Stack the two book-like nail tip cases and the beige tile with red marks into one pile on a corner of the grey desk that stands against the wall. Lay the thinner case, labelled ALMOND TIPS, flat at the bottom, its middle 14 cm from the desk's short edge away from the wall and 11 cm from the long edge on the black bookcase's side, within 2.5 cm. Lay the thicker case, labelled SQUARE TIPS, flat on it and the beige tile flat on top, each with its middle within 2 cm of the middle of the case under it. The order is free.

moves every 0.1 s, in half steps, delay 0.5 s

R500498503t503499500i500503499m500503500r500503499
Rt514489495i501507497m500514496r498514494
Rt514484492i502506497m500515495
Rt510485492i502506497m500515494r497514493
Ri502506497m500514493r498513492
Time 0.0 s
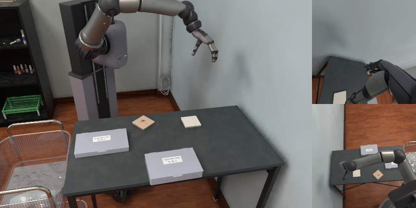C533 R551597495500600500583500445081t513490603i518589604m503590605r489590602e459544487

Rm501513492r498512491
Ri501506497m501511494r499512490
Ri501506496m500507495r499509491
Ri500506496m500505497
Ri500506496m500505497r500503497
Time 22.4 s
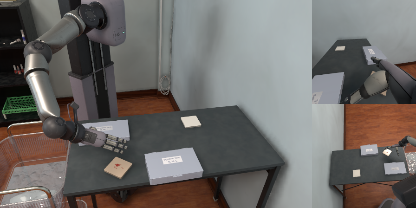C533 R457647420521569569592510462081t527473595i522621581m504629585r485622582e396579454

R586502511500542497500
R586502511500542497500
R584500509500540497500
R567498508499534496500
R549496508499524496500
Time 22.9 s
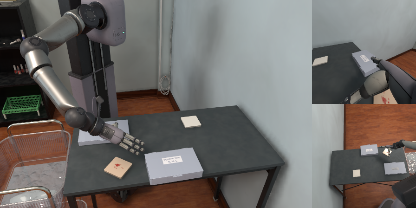C533 R476646422544568559575508434081t527473595i522621581m504629585r485622582e394577455

R535498510500516497500
R530500511502512499500
R525498505500512500500e542462482
R523498502499512498500e544464483
R520496499497512500500e539466487
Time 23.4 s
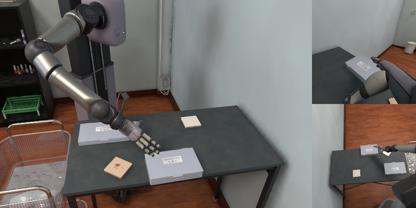C533 R496647423562567541550507414081t527473595i522621581m504629585r485622582e400578452

R537498503499518498500
R559500507500530500500
R574502510500536500500
R576502509500538500500
R562502507499532498500
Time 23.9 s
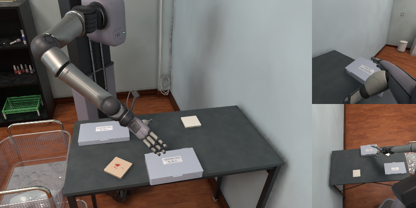C533 R502647424566566536542506410081t527473595i522621581m504629585r485622582e407572450

R546500508499524498500
R528500505500516500500
R514498504500508500500
hold
hold
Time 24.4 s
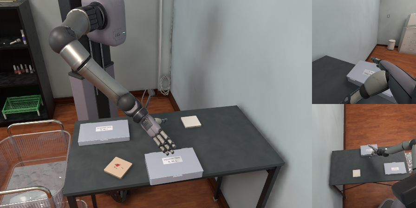C533 R515647424573565521523506403081t527473595i522621581m504629585r485622582e426565447

R500516503
R500534503
R500546503
R501544502
R501540502
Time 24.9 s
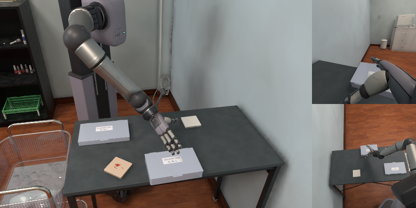C533 R521647425576564512511506401081t527473595i522621581m504629585r485622582e435564448

R500534503
hold
R497510503
Rr495497503
Rr492496505
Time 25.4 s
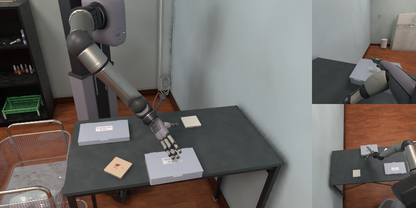C533 R521654425576564512511506401081t527473595i522621581m504629585r485622582e437569449

Rr490495506
R500504506r490494506
R496504520r490493506
R493506541r489497502
R486504567r489497502
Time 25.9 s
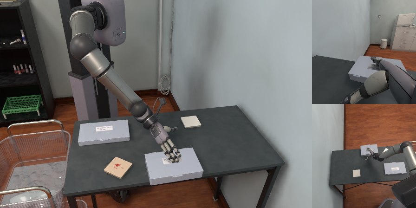C533 R521658425576564511511504401081t527473595i522621581m504629585r489623580e439573449

R482504589
R480504602r490495504
R479506608r493495505
R479506610r495493507
R477506612r497491510
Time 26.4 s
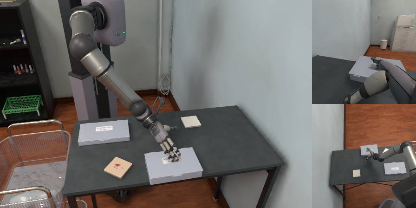C533 R520658428576565511511503401081t527473595i522621581m504629585r485624580e438572449

R476504613r499489512
R476504613r499489511
R477504612r498489511
R477506612r495491508
R477504612r491493506
